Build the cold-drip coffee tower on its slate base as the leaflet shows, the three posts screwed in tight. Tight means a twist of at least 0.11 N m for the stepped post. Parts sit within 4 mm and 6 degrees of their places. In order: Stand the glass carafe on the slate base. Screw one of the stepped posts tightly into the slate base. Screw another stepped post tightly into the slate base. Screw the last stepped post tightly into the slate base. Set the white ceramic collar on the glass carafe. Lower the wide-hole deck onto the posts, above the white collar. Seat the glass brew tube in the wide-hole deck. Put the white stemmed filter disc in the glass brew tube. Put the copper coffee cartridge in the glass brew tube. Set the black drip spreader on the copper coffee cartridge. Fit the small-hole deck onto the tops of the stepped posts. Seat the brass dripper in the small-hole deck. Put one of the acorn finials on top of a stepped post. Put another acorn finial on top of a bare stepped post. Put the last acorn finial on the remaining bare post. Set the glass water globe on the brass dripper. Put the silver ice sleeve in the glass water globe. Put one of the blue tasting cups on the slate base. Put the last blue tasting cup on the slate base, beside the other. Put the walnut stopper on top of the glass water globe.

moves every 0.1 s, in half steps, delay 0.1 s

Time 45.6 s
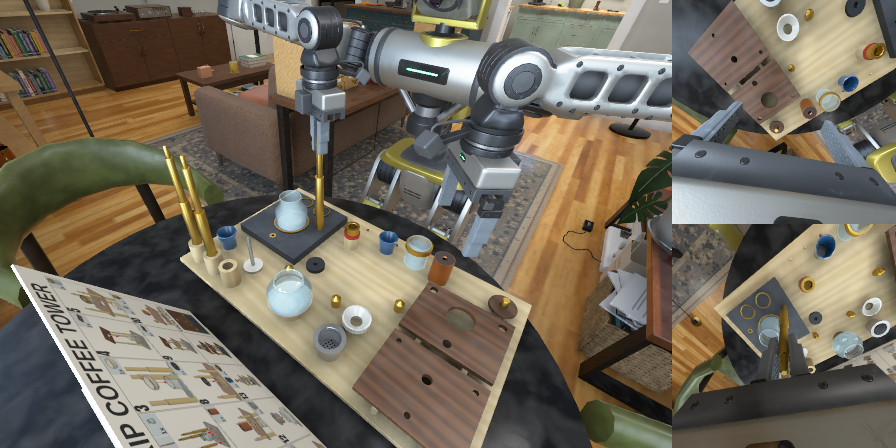C540 R496577399500600500546500411013e450519455 L551578340500600500498500600110e623525337

R500500500500612500500e510476502
R500500500500616500500
R500500500500616500500
R500500500500616500500e510476502
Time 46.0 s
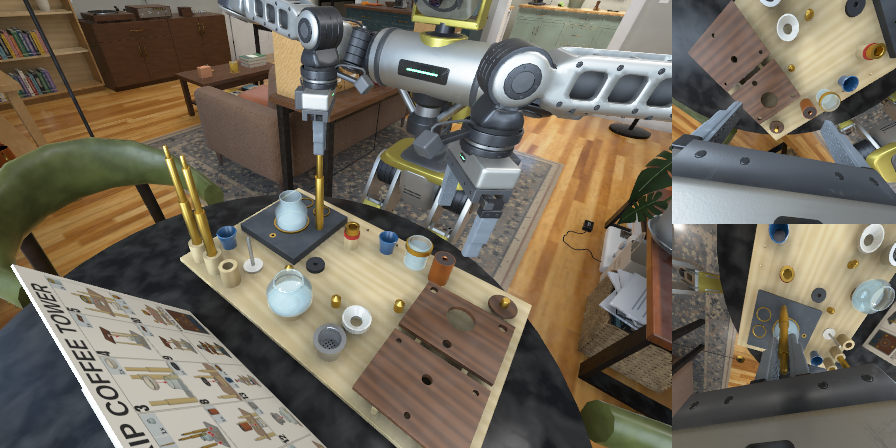C540 R496577399500600500467500406013e452514455 L551578340500600500498500600110e623525337

R500500500500616500500
R500500500500614500500
R500500500500614500500e514472504
R500500500500616500500
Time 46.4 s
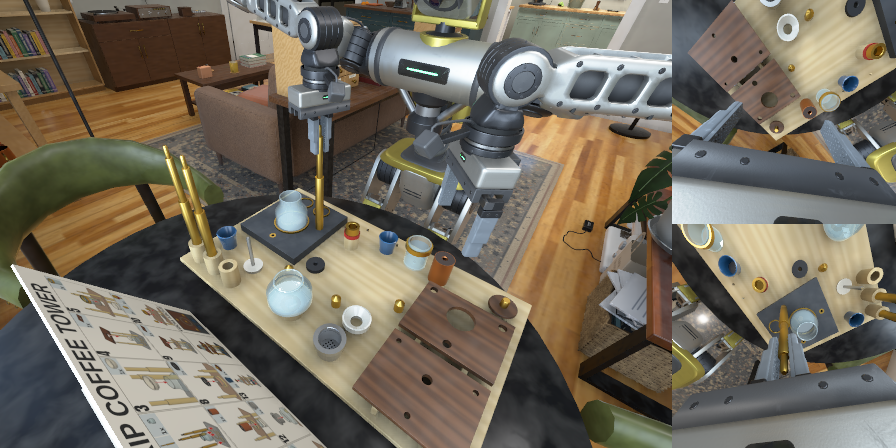C540 R496577399500600500407500462013e454509456 L551578340500600500498500600110e623525337

R500500500500616500500
R500500500500616500500e517472502
R500500500500616500500
R500500500500616500500
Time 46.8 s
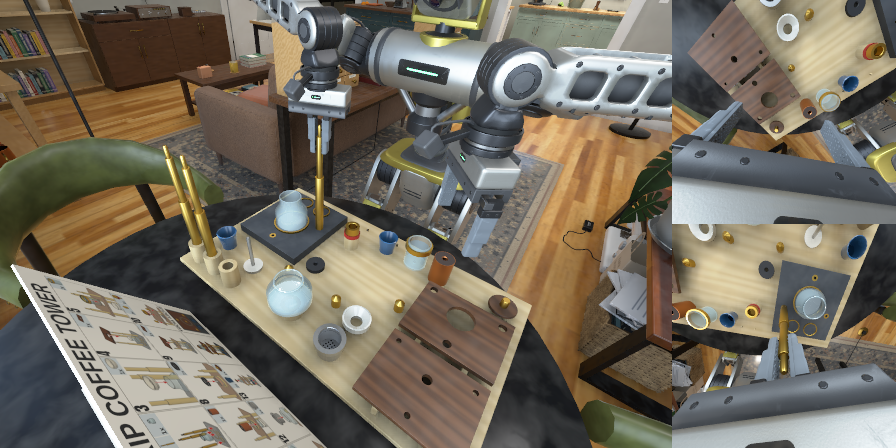C540 R496577399500600500411500545013e458503457 L551578340500600500498500600110e623525337

R500500500500616500500e524468501
R500500500500616500500
R500500500500616500500
R500500500500616500500e531466500
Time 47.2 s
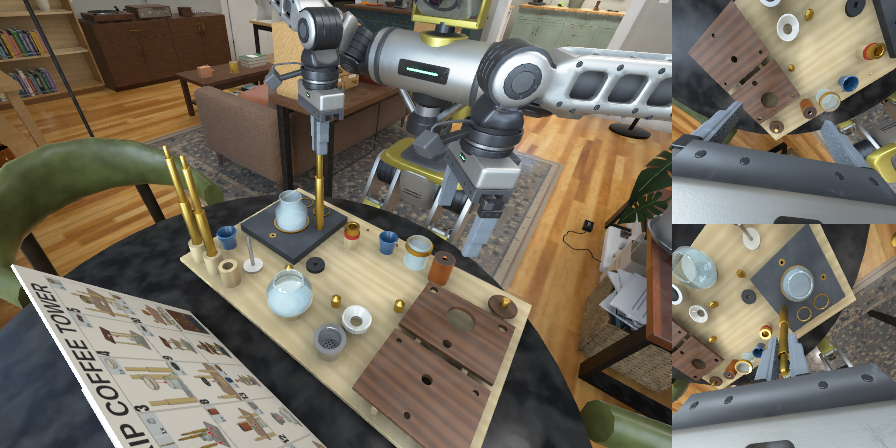C540 R496577399500600500475500597013e463496457 L551578340500600500498500600110e623525337

R502500499500616500500
R502500499500610500500
R499500498500570500500
R498500501500528500500
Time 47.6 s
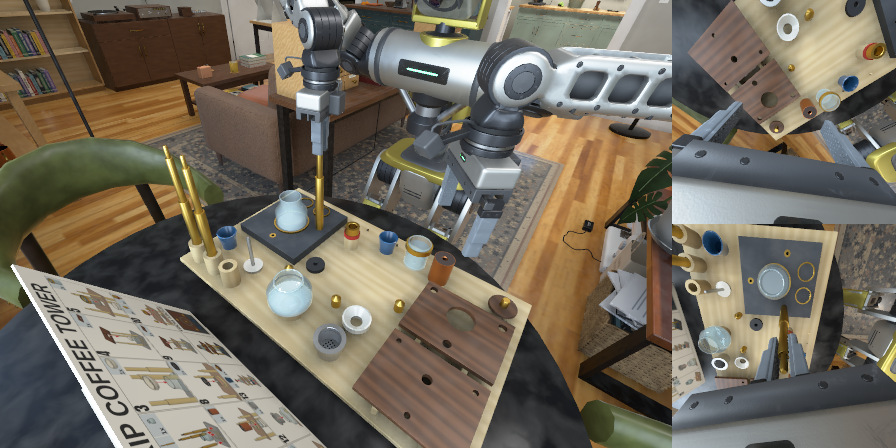C540 R496577398500600500552500586013e469490457 L551578340500600500498500600110e623525337

hold
hold
R500500500500500500515
R500500500500500500511
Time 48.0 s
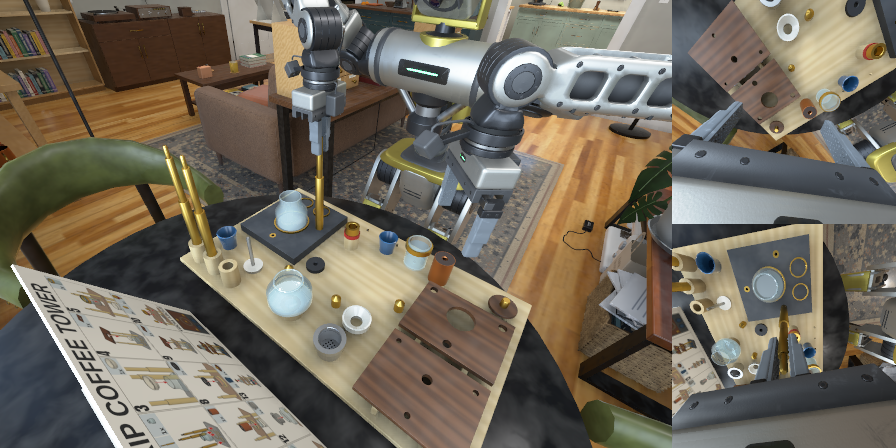C540 R496577398500600500556500583014e469490457 L551578340500600500498500600110e623525337

hold
hold
R500496500
R500480500
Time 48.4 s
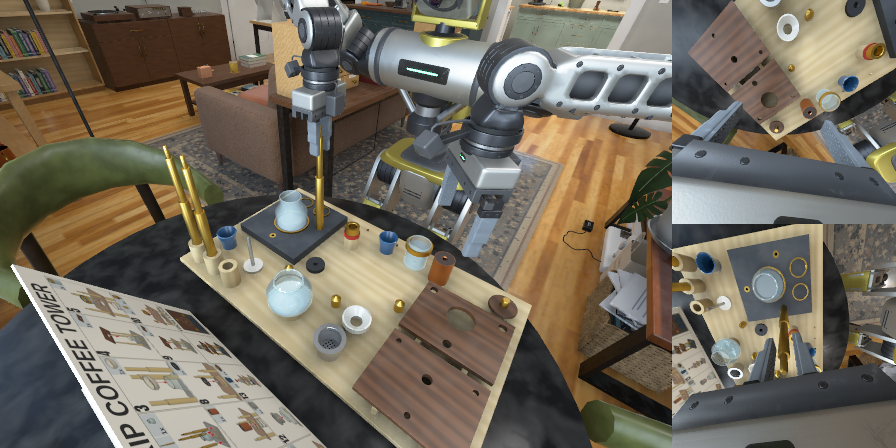C540 R496577398500600500556500583024e469490457 L551578340500600500498500600110e623525337

R500460500
R500446500
R500442500
R500440500500496500500
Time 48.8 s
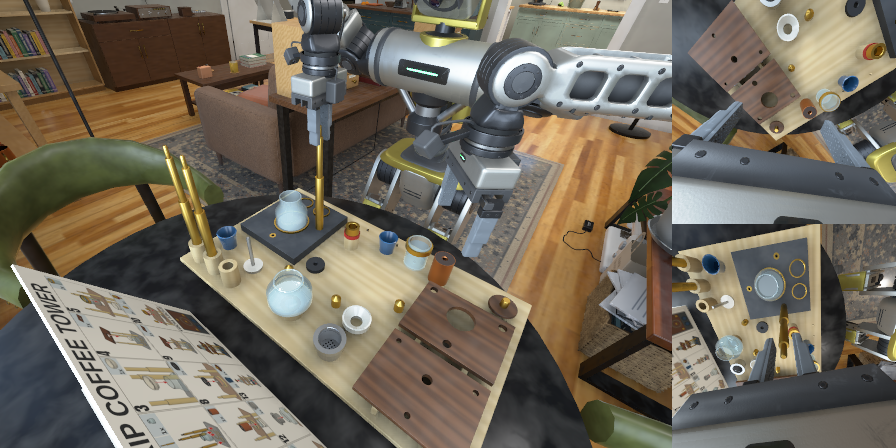C540 R496568398500600500556500583024e470488461 L551578340500600500498500600110e623525337

R497442500500490500500
R490450498500474500500
R483458496500454500500
R475466495500432500500
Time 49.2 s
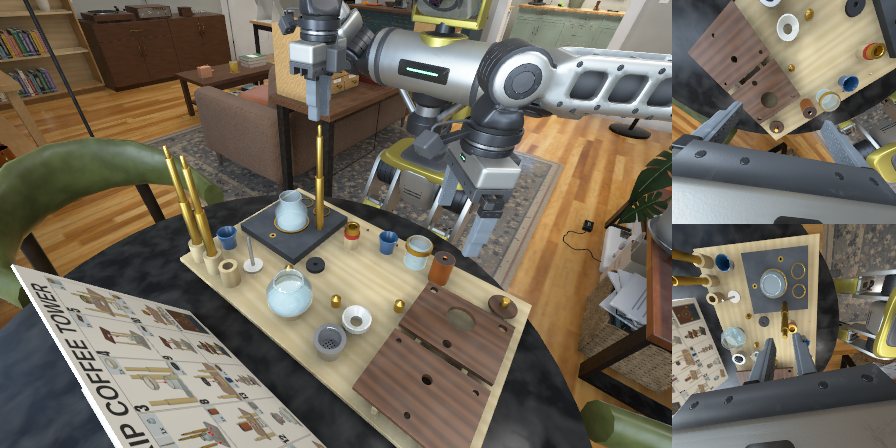C540 R495556398500600500544500590024e469488465 L551578340500600500498500600110e623525337

R469472494500418500500
R465478492500412500500e475524498
R461484491500410500505e478524495
R459486487500408500500
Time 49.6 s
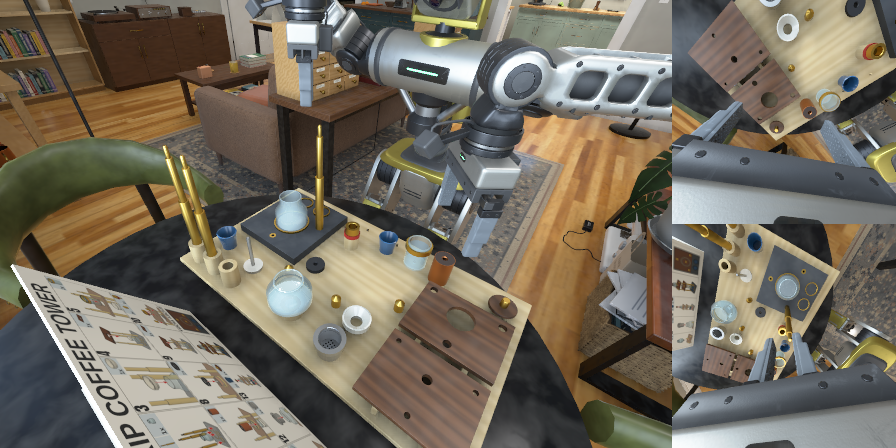C540 R488551397500600500485500599024e463493465 L551578340500600500498500600110e623525337

R456490487500410500500
R452492485500410500500
R448492484500410500500
R442494480501408502500
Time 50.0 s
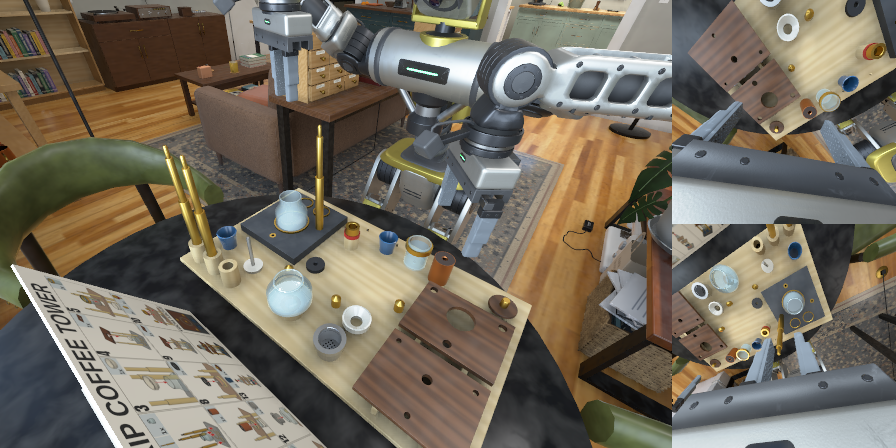C540 R478548394501600500427500568029e458501462 L551578340500600500498500600110e623525337

R437496480501408502500e487524485
R435498478500410500500e490522485
R434498477500410500500e492524481
R433500475500408500500e492524475
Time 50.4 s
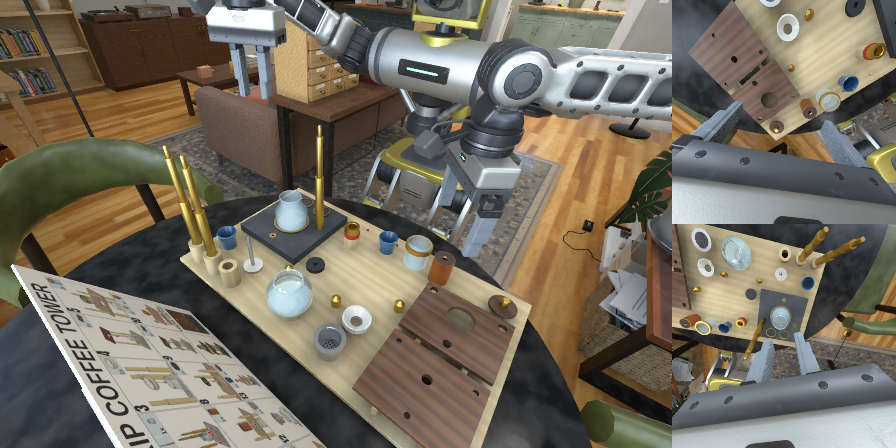C540 R464547389500600501400500508029e455506459 L551578340500600500498500600110e623525337

R432504473500408500500e496522473
R433506475498410501500
R436508475498410501500
R440508477500408503500
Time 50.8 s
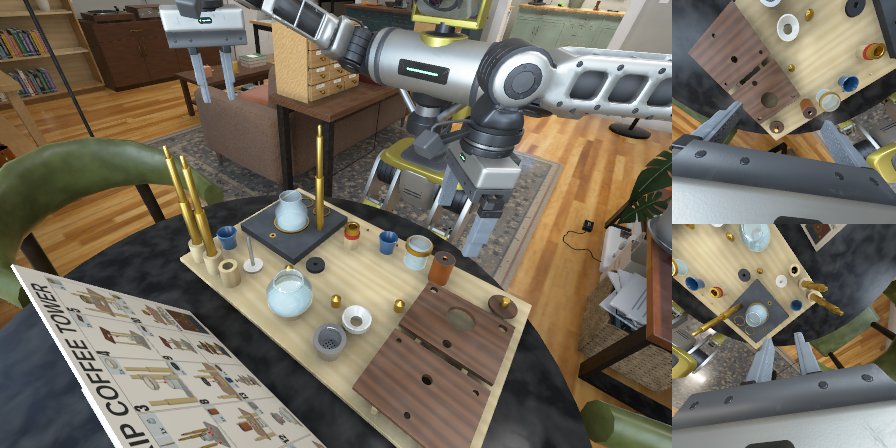C540 R450548384500600501417500445029e454511453 L551578340500600500498500600110e623525337

R445510478498408501500
R451514481500408500500
R454516481500408500500
R458518483500408500500
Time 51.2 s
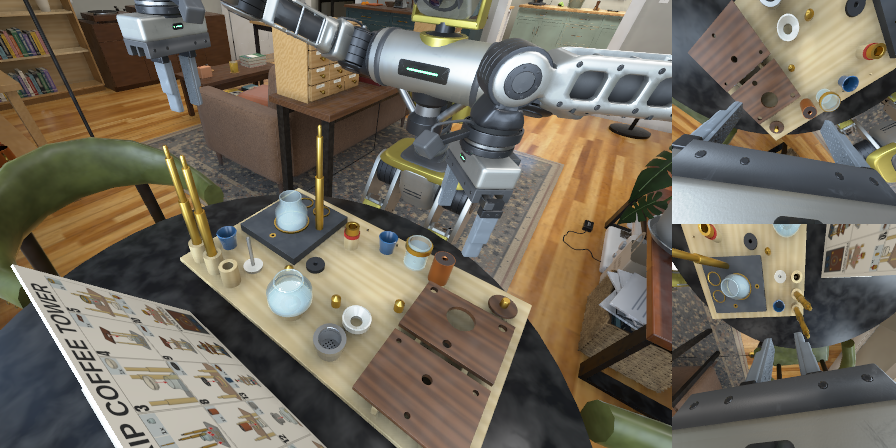C540 R438551380500600501469500405029e455515446 L551578340500600500498500600110e623525337

R460522483498408501500
R466528487498414501500
R471534490500426500500
R481536492500446500500
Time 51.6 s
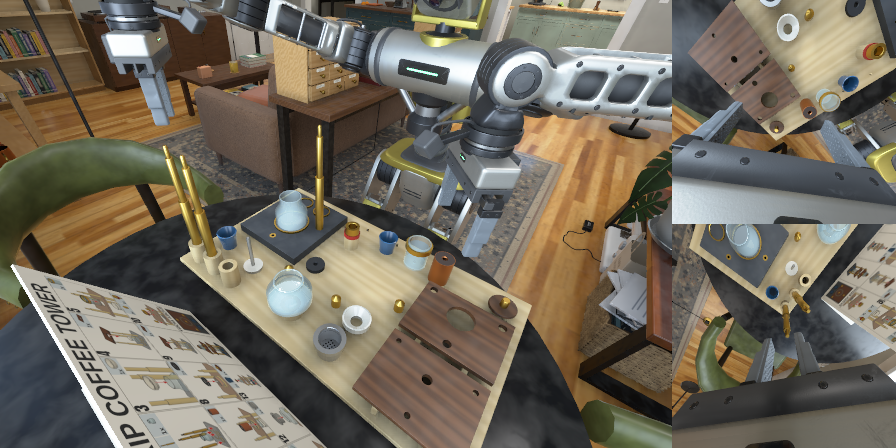C540 R430556376500600500533500405029e456520441 L551578340500600500498500600110e623525337

R489534493500466500500
R495522497500484500500
hold
hold
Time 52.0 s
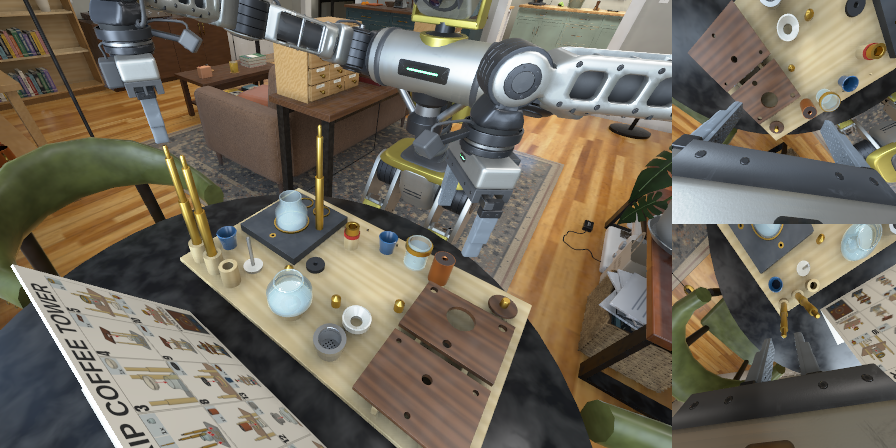C540 R428562375500600500552500415029e455522440 L551578340500600500498500600110e623525337

hold
hold
R501514502
R501530502
R498544501
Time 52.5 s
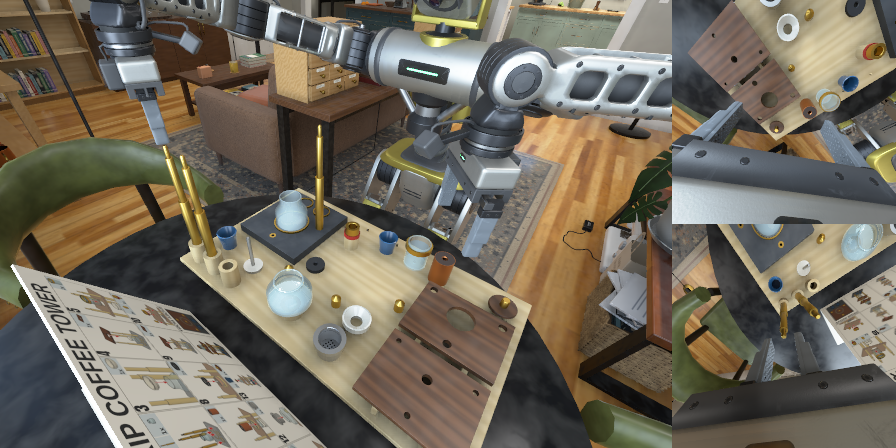C540 R429564375500600500552500415029e454524441 L551578340500600500498500600110e623525337

R500548500
R500550500
R500546500e494510508
R501536502e494508505
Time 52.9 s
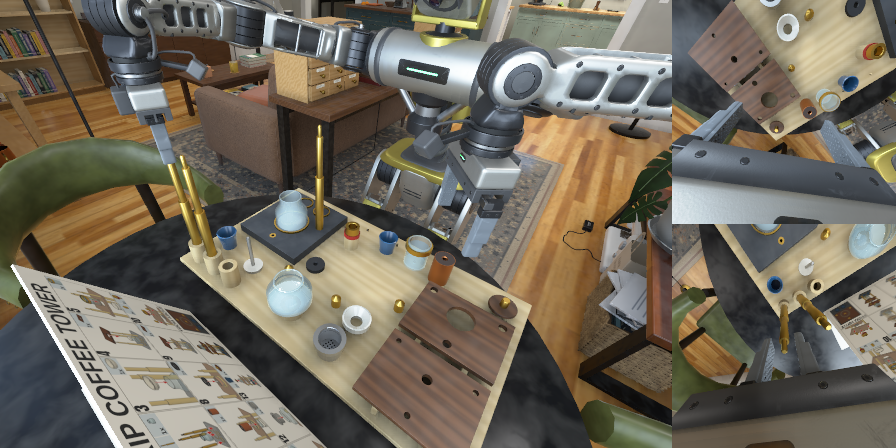C540 R428574375500600500552500415029e452528443 L551578340500600500498500600110e623525337

R500524500
R500514500
hold
hold
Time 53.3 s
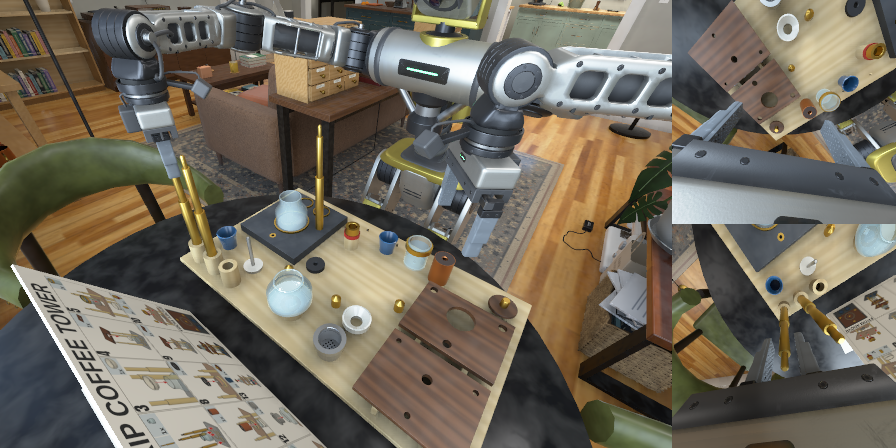C540 R428578376500600500552500415029e452529444 L551578340500600500498500600110e623525337

R500500500501500502471
hold
hold
hold
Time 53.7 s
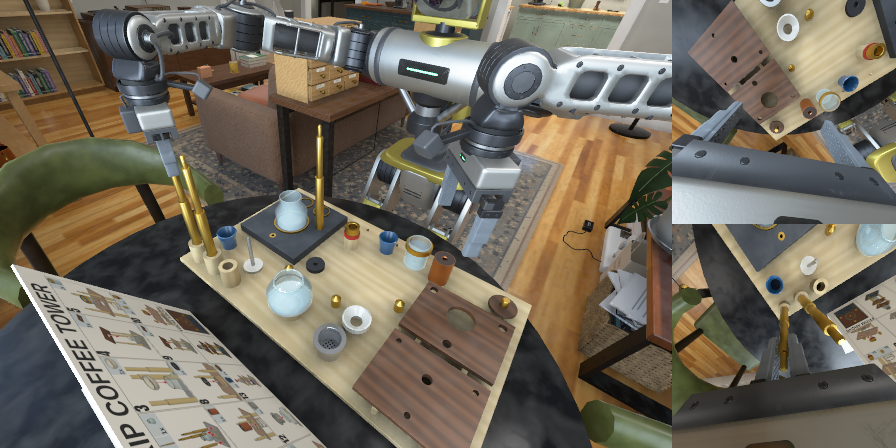C540 R428579376500600500552501415013e452529444 L551578340500600500498500600110e623525337

R500496500
R500478500
R500458500
R500444500
R501438502
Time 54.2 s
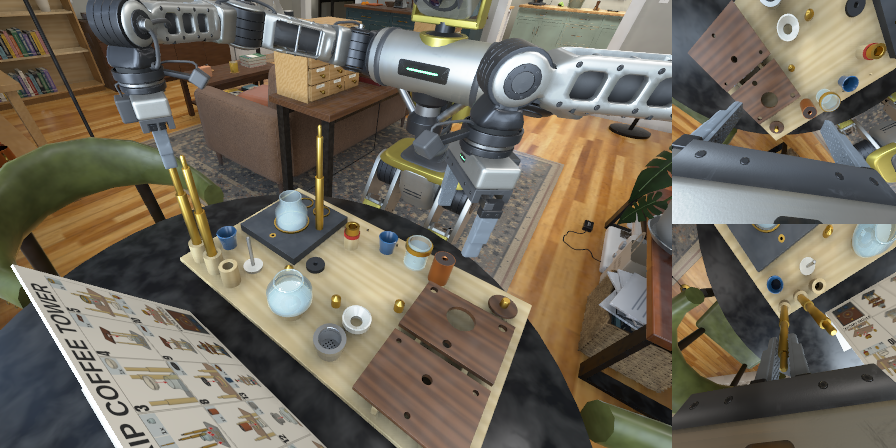C540 R428571376500600500552500415013e453526443 L551578340500600500498500600110e623525337

R503442503
R509448508500496500500
R527452527500484500500
R546454550500472500500
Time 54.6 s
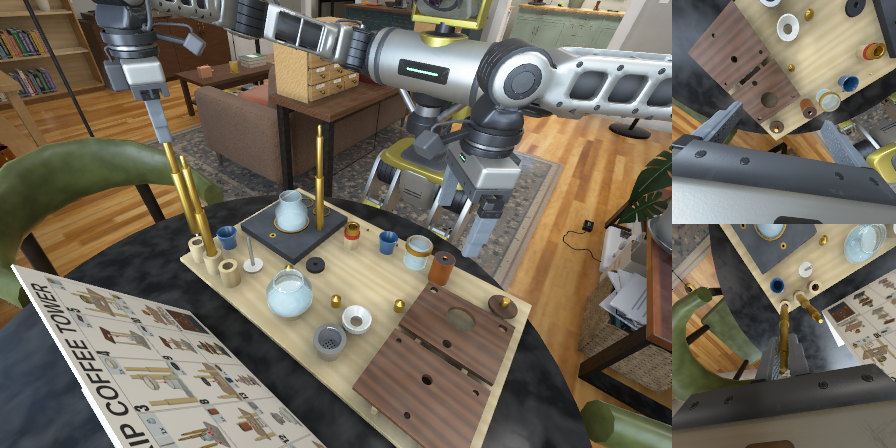C540 R431560378499600501556501417013e454521445 L551578340500600500498500600110e623525337

R561460571500464500500
R573472585500456500500
R580486597499450498500e476498606
R582498606502448499500e481506603
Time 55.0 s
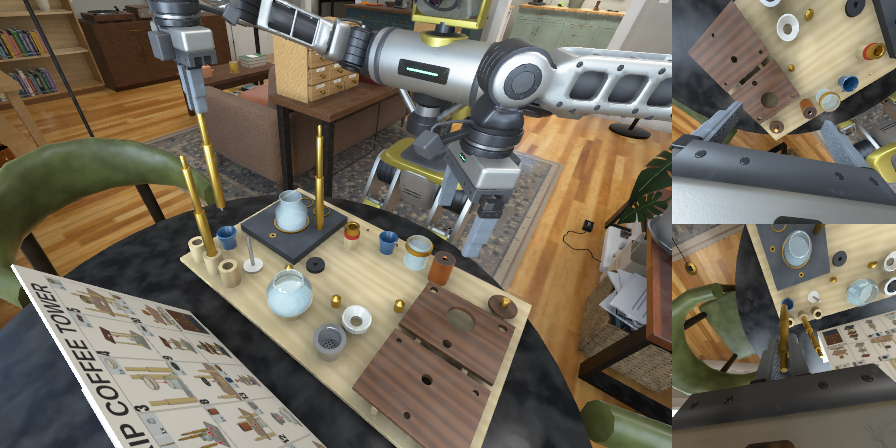C540 R446554395498600499579501439013e448518465 L551578340500600500498500600110e623525337

R583516608502444499500e486518600
R584534602502438499500e490528589
R580556582503432497500e493532568
R571566555503434497500
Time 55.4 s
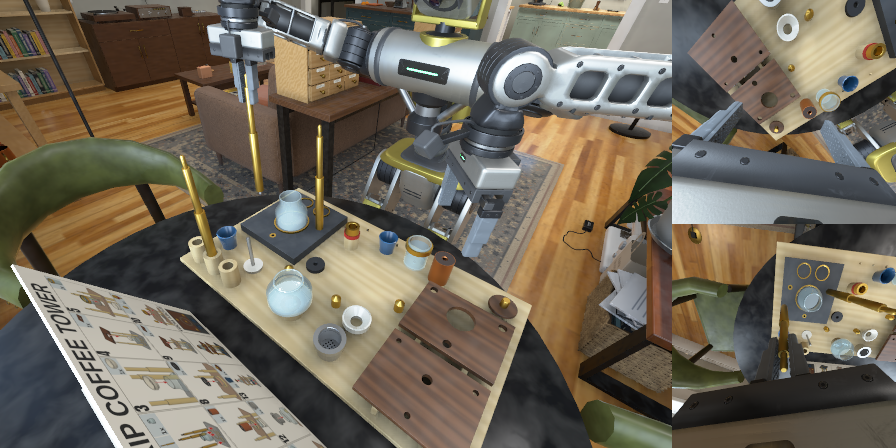C540 R463561416498600499598501479013e445523484 L551578340500600500498500600110e623525337

R547562529502452499500
R523548509502476499500
R508528501502490499500
R503510500
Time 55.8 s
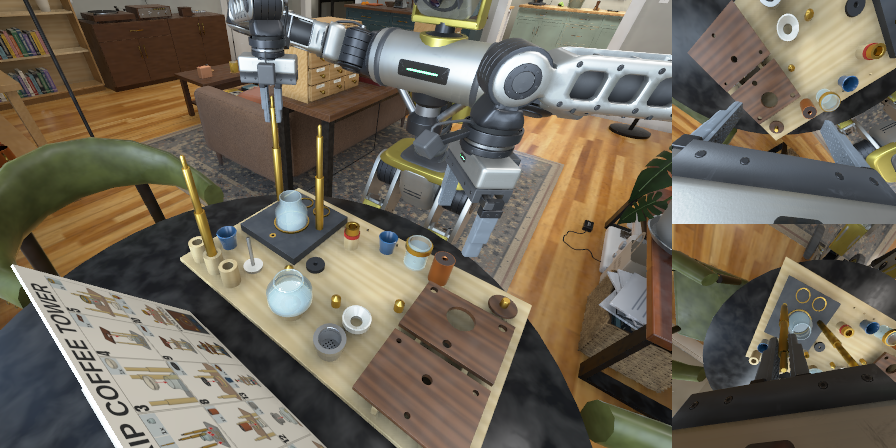C540 R469571420499600500600501502013e445528486 L551578340500600500498500600110e623525337

hold
hold
R499504498499502498500
R497508500
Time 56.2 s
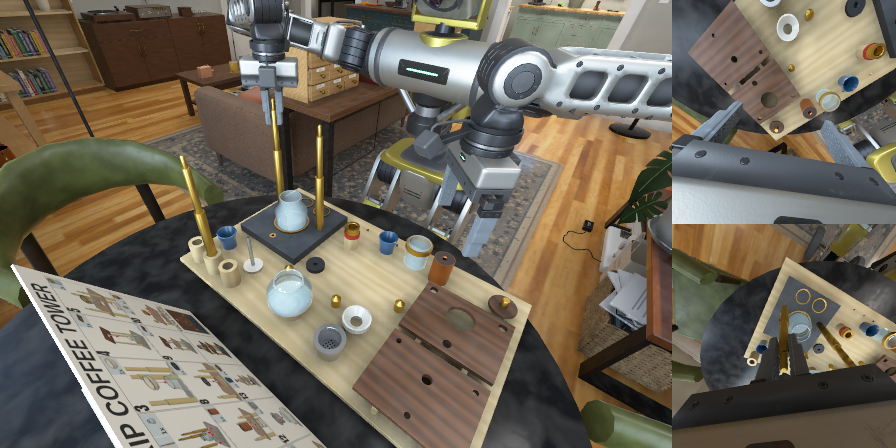C540 R469571420500600500600500502013e445528486 L551578340500600500498500600110e623525337

R498508501
R500508500500506500500
R500506500500544500500
R500504500500584500500
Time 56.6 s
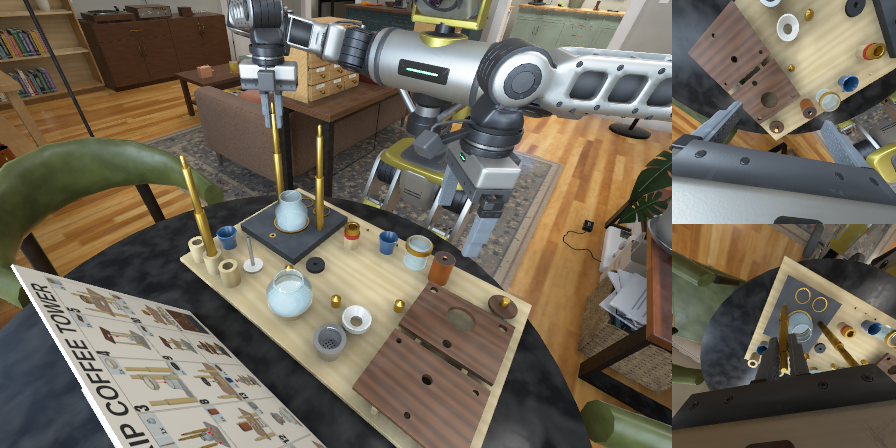C540 R469573420500600499599500489013e444529487 L551578340500600500498500600110e623525337

R500502500500604500500e503488503
R500502500500608500500
R500502500500608500500
R500504500500600500500
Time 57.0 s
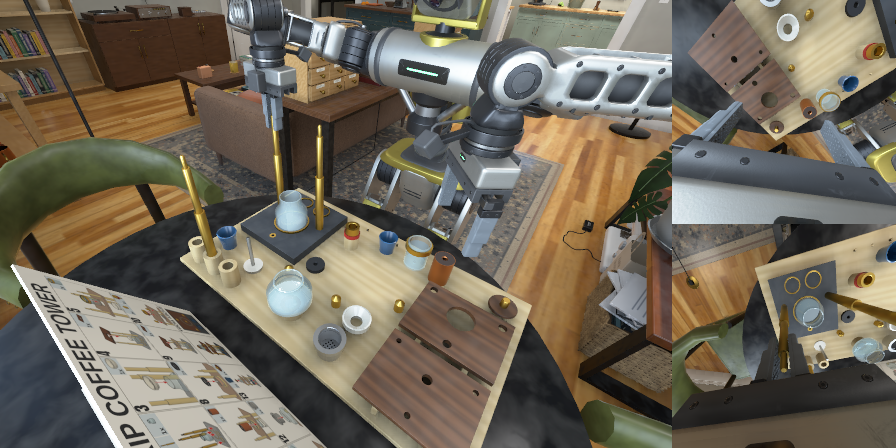C540 R469574420499600500563500422013e445527487 L551578340500600500498500600110e623525337

R500502500500564500500
hold
hold
hold
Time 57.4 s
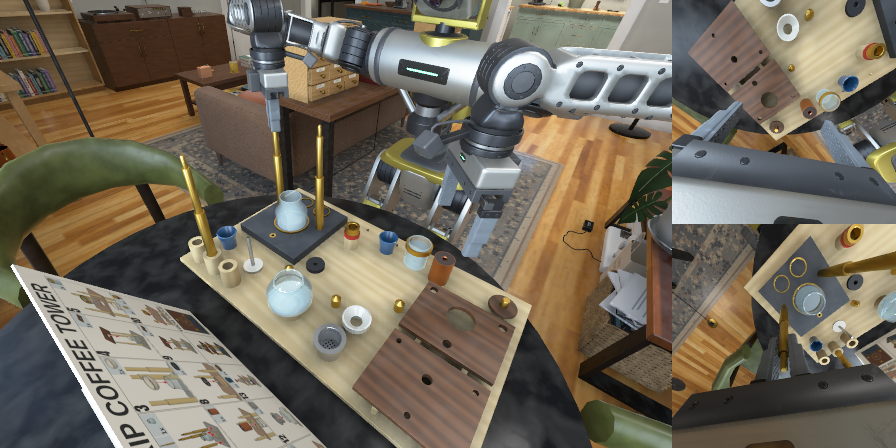C540 R469575420499600500539500408013e445527487 L551578340500600500498500600110e623525337

R500504500
R500508500499508498500
R500506500499550498500e503494503
R500502500500592500500
R500502500500612500500
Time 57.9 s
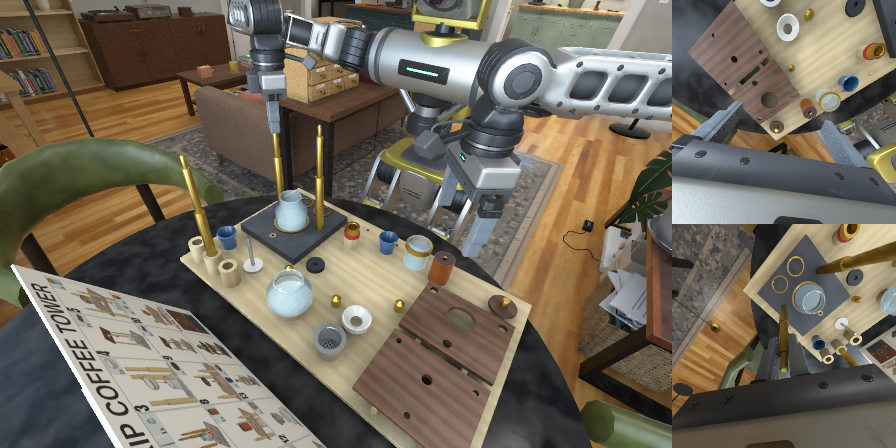C540 R469575420500600500515500401013e445527487 L551578340500600500498500600110e623525337

R500502500500616500500e503490503
R500502500500618500500
R500502500500618500500
R500502500500618500500
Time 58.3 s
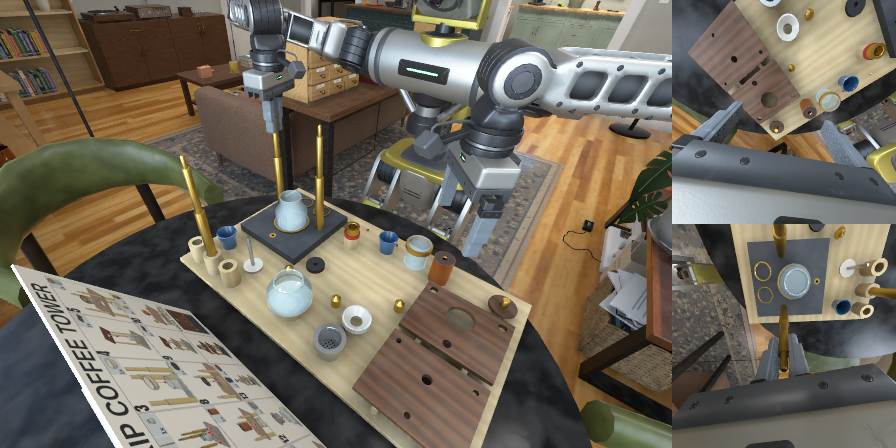C540 R469576420500600500435500424013e445525488 L551578340500600500498500600110e623525337

R500502500500618500500e503490503
R500502500500618500500
R500502500500618500500
R500504500500618500500e503492500
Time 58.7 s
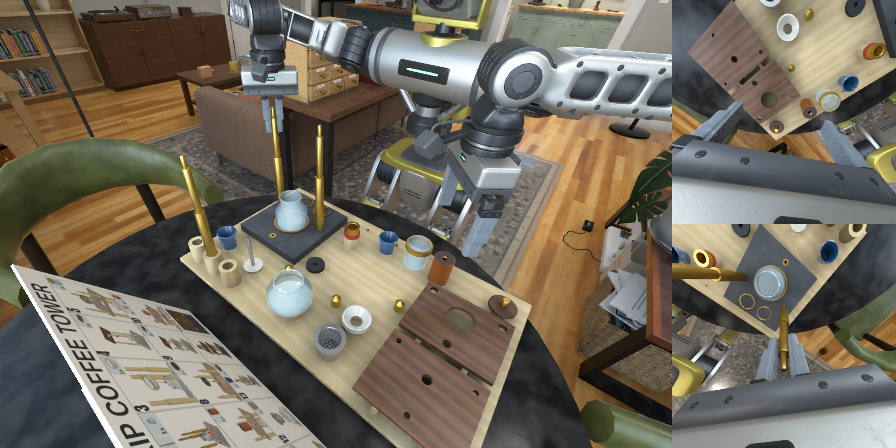C540 R469576420500600500400500501013e446523488 L551578340500600500498500600110e623525337

R500504500500618500500
R500504500500618500500e504486502
R500504500500618500500
R500504500500618500500
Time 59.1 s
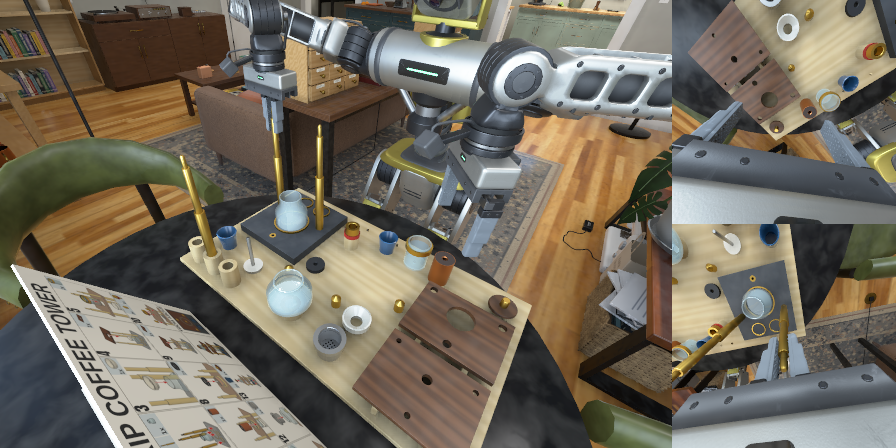C540 R469576420500600500436500577013e447521488 L551578340500600500498500600110e623525337

R499504498500618500500
R499504498500618500500e506486501
R500504500500618500500
R500504500500618500500
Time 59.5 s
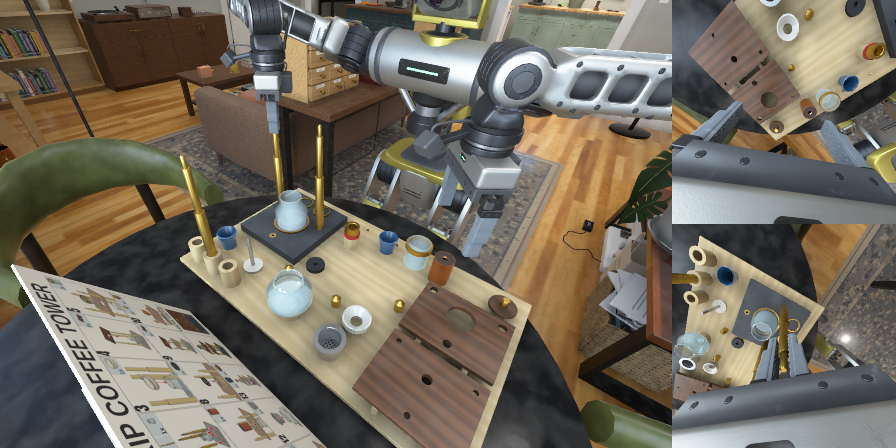C540 R469576420500600500518500598013e448518489 L551578340500600500498500600110e623525337

R500504500500610500500
R500504500500568500500
R500504500500526500500
hold
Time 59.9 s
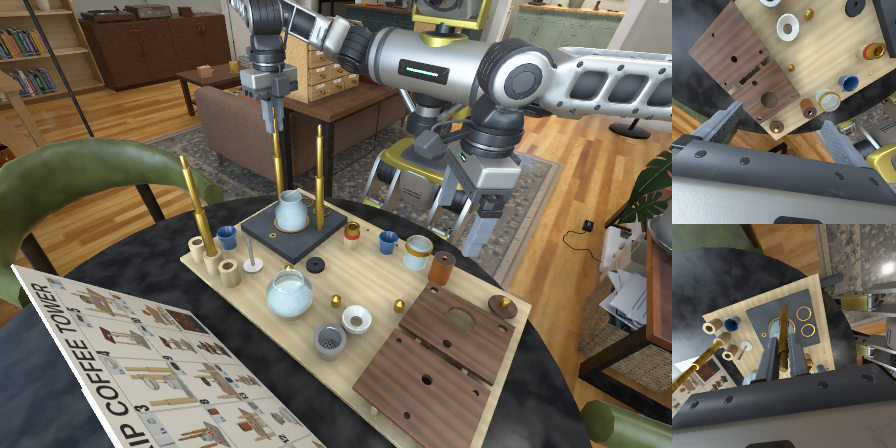C540 R469576420500600500572500569013e448518489 L551578340500600500498500600110e623525337

hold
R500504500500498500514
R500504500501488502510
R500502500501448502500e500498497
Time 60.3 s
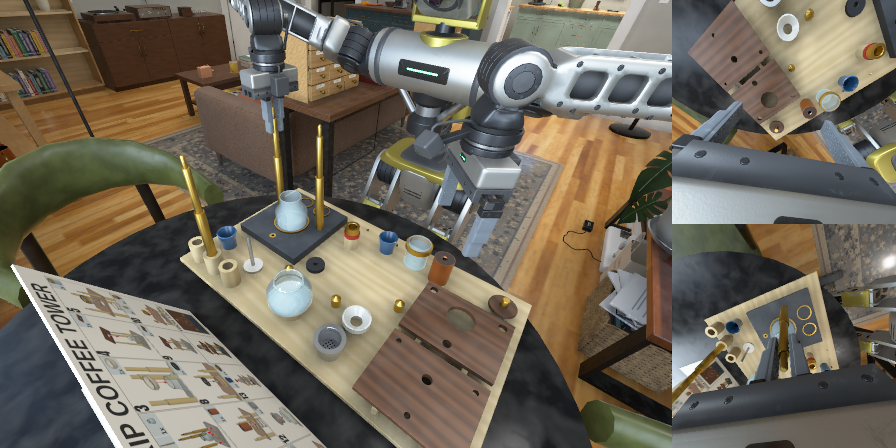C540 R469576420500600500572500569026e448518488 L551578340500600500498500600110e623525337

R500500500500408500500
R498500501500388500500
R497500500500384500500e496510501
R500500500500382500500
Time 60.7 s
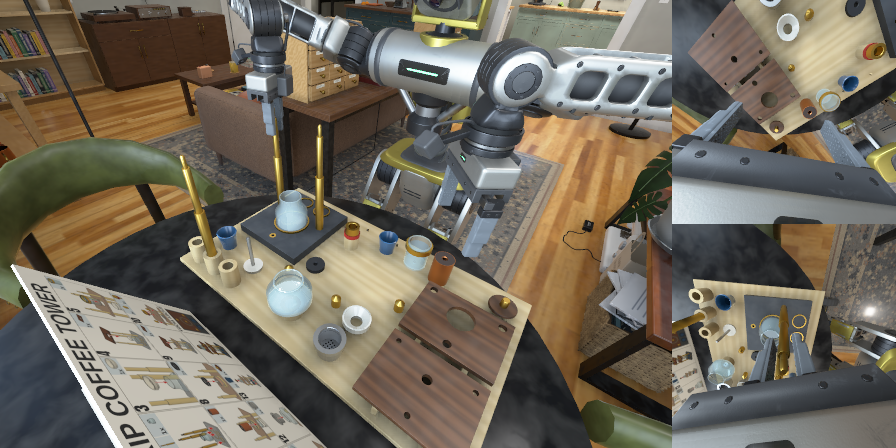C540 R469576420500600500514500599023e447519488 L551578340500600500498500600110e623525337

R502500499500382500500
R500500500500384500500
R500500500500384500500e498506501
R500500500500384500500
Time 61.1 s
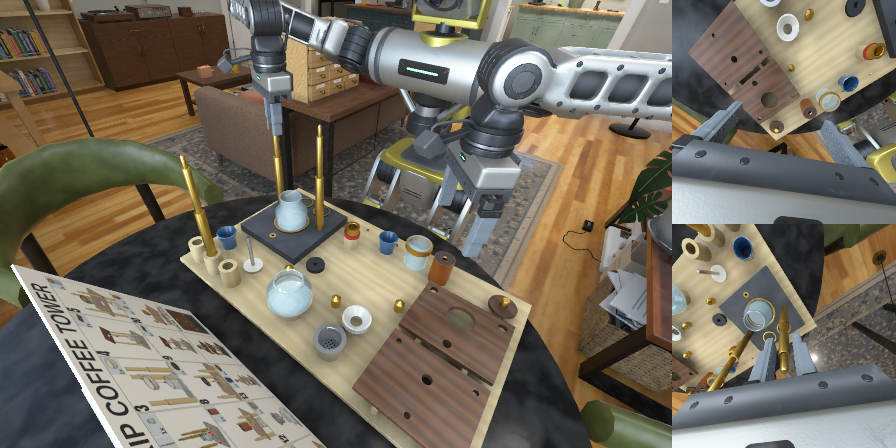C540 R469576420500600500434500575023e446522488 L551578340500600500498500600110e623525337

R500500500500382500500
R500500500500384500500
R500500500500384500500e498506501
R500500500500382500500
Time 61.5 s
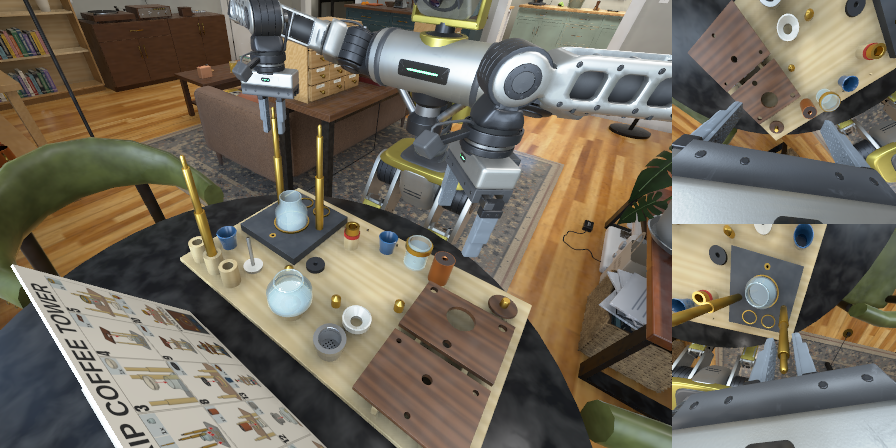C540 R469576420500600500400500499023e446524488 L551578340500600500498500600110e623525337

R500500500500382500500
R500500500500384500500e497508500
R500500500500384500500
R500500500500384500500
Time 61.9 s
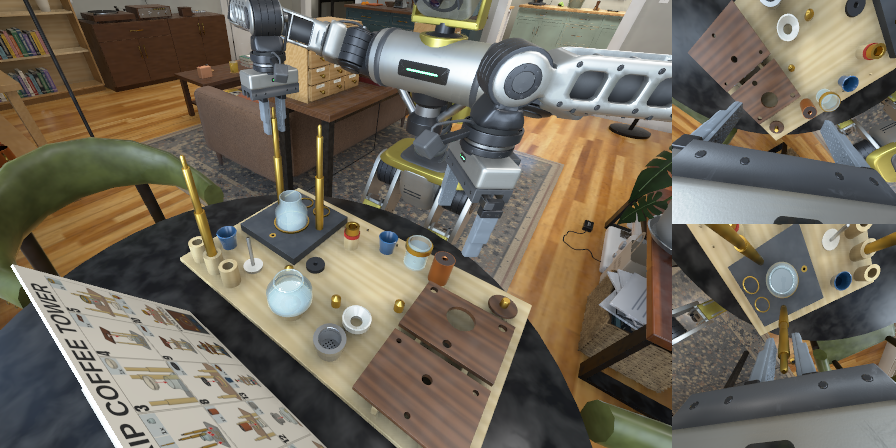C540 R469576420500600499436499423023e445526488 L551578340500600500498500600110e623525337

R500502500502384499500e497508497
R500500500500384500500
R500500500500382500500
R500500500500382500500e499504498
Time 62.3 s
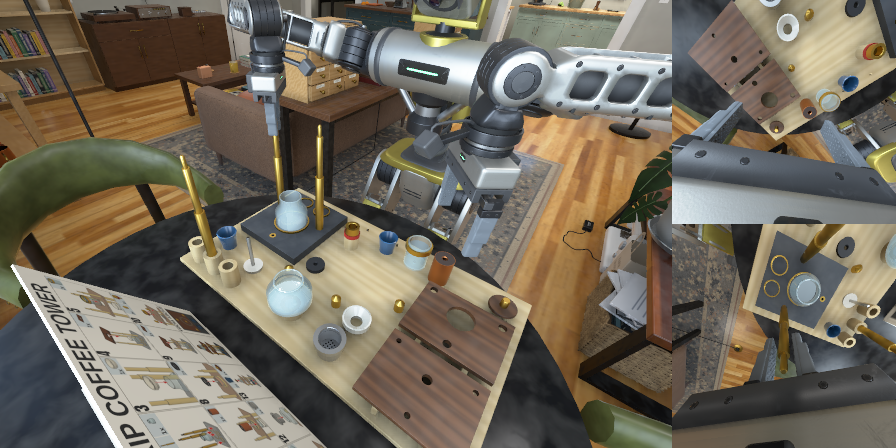C540 R469576420500600500516500401023e445528487 L551578340500600500498500600110e623525337

R500500500500384500500
R500500500500384500500
R500500500500384500500
R500500500500384500500e500500497
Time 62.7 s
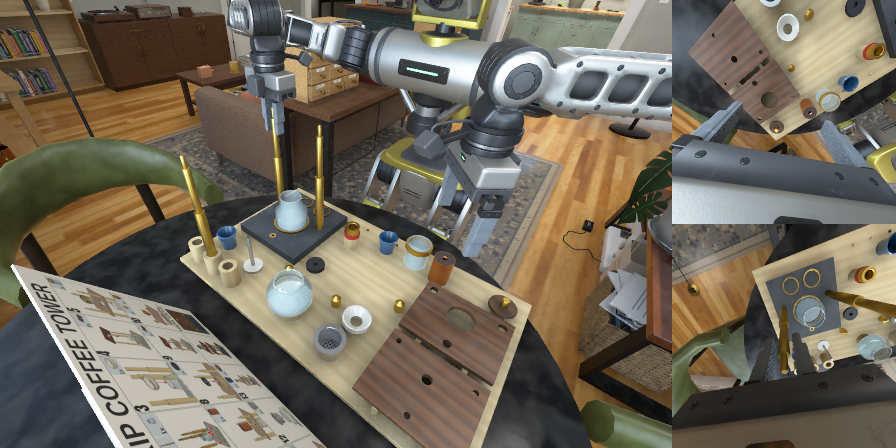C540 R469576420501600500586500448023e444530487 L551578340500600500498500600110e623525337

R500500500500390500500
R500500500500430500500
R500500500500474500477
hold
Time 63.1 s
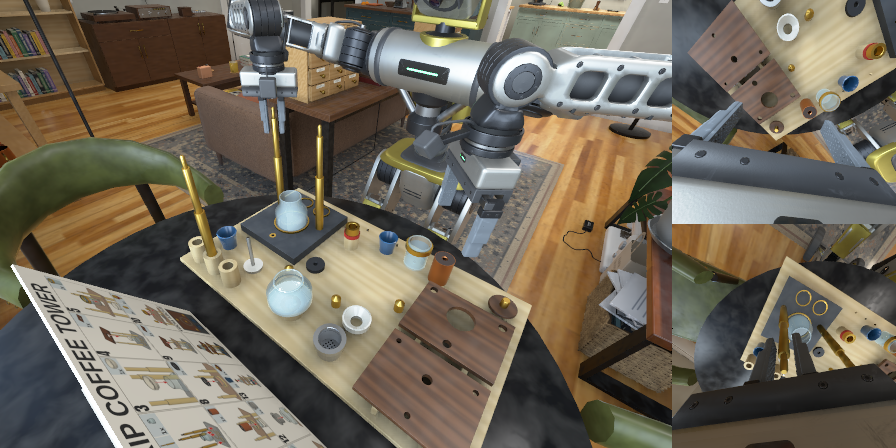C540 R469576420500600500600500509023e444530487 L551578340500600500498500600110e623525337

hold
hold
R500500500500510500500
R500500500500548500500
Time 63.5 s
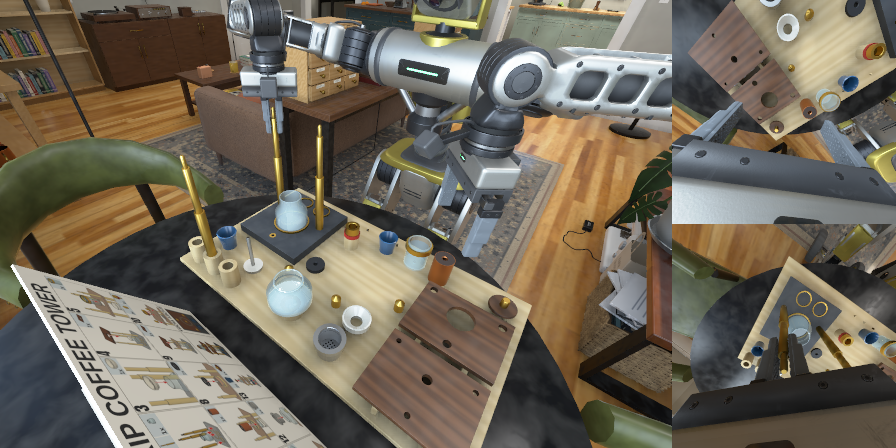C540 R469576420500600500600500508013e444530487 L551578340500600500498500600110e623525337

R500500500500590500500
R500500500500612500500e503490500
R500500500500616500500
R500500500500618500500
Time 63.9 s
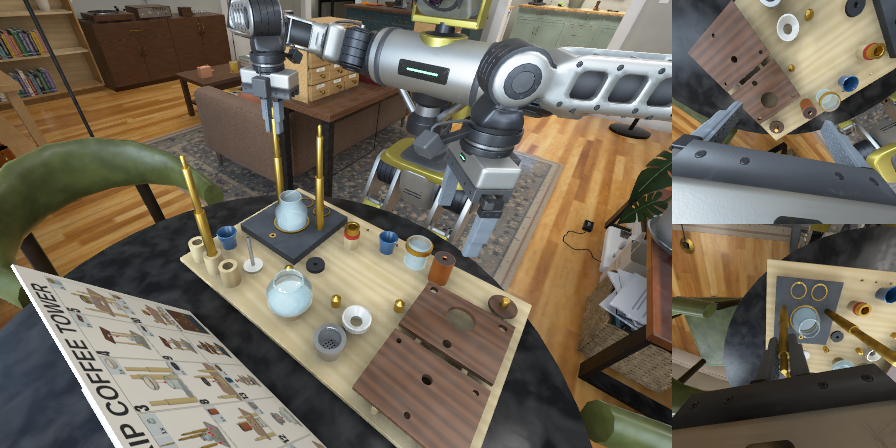C540 R469576420500600500584500446013e445528487 L551578340500600500498500600110e623525337

R500500500500618500500
R500500500500616500500e503490503
R500500500500616500500
R500502500500616500500
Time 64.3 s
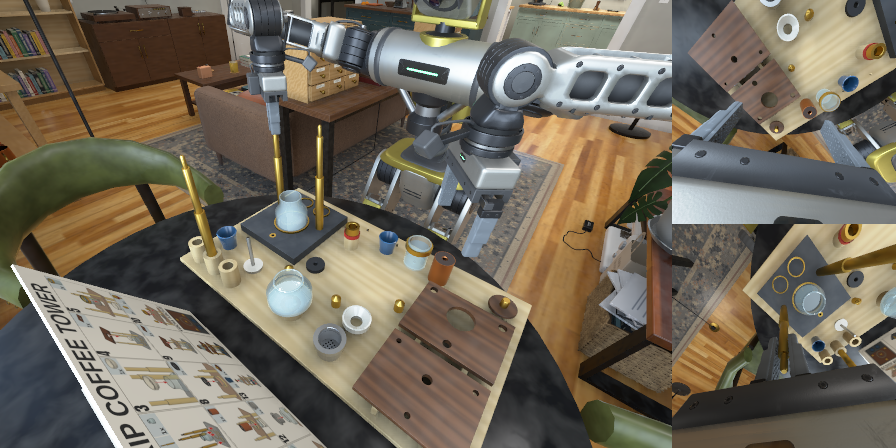C540 R469576420500600500514500401013e445527488 L551578340500600500498500600110e623525337

R500502500500618500500e503490503
R500502500500618500500
R500502500500616500500
R500502500500616500500e503490500
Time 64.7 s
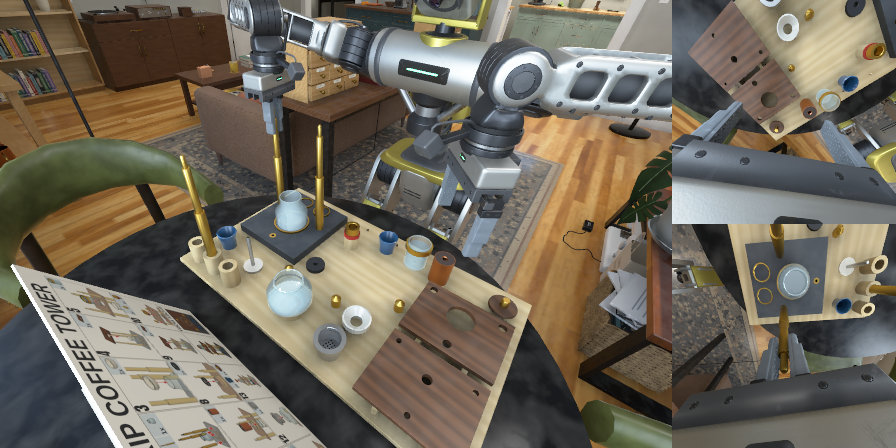C540 R469576420500600500433500425013e445525488 L551578340500600500498500600110e623525337

R500502500500616500500
R500502500500616500500
R500502500500618500500e503490500
R500502500500618500500
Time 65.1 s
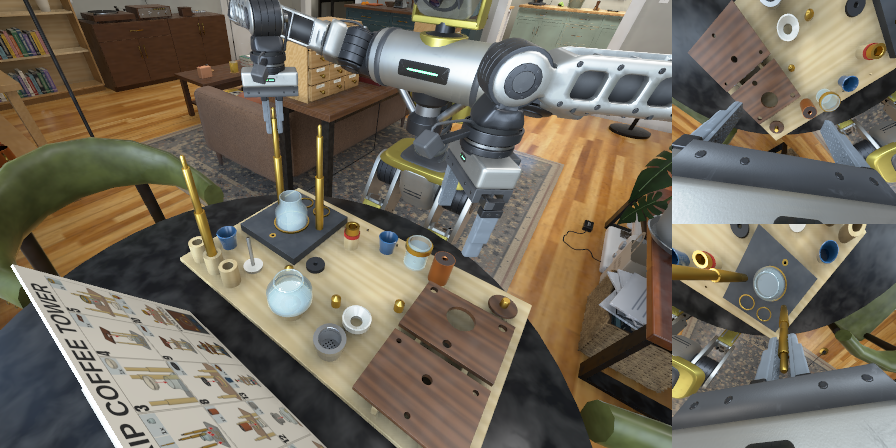C540 R469576420500600500400500501013e446523488 L551578340500600500498500600110e623525337

R500502500500616500500
R499502498500616500500e503490503
R499502498500616500500
R500502500500618500500
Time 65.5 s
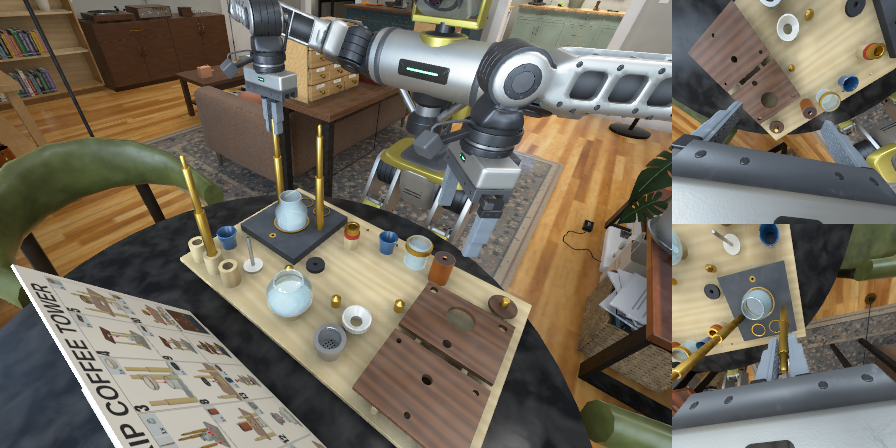C540 R469576420500600500436500577013e447521488 L551578340500600500498500600110e623525337

R500502500500618500500e504488502
R500502500500616500500
R500502500500616500500
R500502500500616500500e504488499
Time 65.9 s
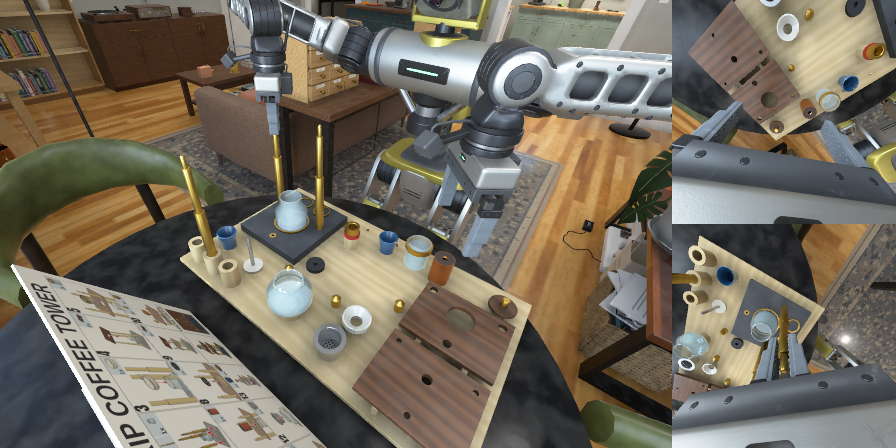C540 R469576420500600500517500599013e447519488 L551578340500600500498500600110e623525337

R500502500500610500500
R500502500500570500500
R500502500500526500500
hold
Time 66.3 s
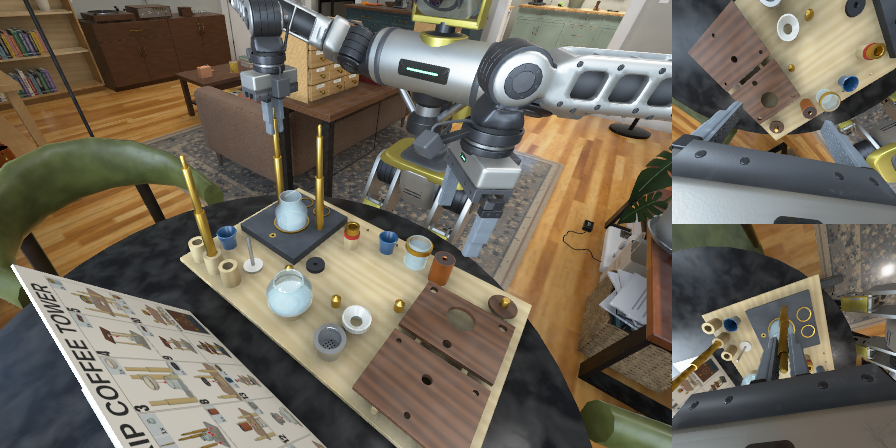C540 R469576420500600500572500570013e448517488 L551578340500600500498500600110e623525337

hold
R500502500500498500514
R500502500500490500510
R500502500500452500500
